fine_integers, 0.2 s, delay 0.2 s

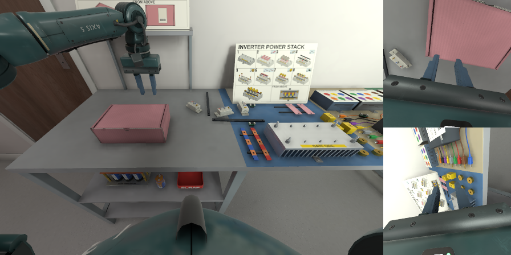R 314 -720 951, 85 0 -53, -53 1 -85, 32. L 561 161 963, 5 2 -100, 0 100 2, 34. Base. Head 0 42. Camera 113 0 1183, 74 0 -67, 0 -100 0
31412,-72008,95103,-15985,16126,-8864,3200,56144,16124,96348,-64,30963,323,3397,0,0,0,-11,7333

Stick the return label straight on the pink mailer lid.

31423,-71977,95131,-15986,16123,-8871,3200,56156,16155,96334,-64,30965,315,3397,24,-6217,-19,-4,7332
